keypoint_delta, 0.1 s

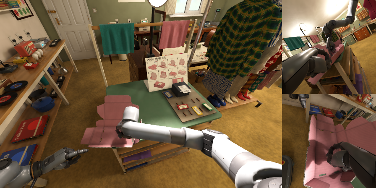R -89 622 297, 25 95 -18, -78 31 55, 0, tips 35 77 95, 29 107 121, 6 40 65, -13 38 60. L -326 614 169, 50 82 27, -60 56 -58, 0, tips 35 -77 95, 30 -110 120, 6 -40 65, -13 -38 60. Base. Head -6 43. Camera 1455, 0 68 73, 100 0 0

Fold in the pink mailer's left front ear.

R498510502507497495507498495t500500500i501506497m500500500r500500500 L499501501501499501500499501t500500500i501500500m500500500r500500500 B500500500 E501500
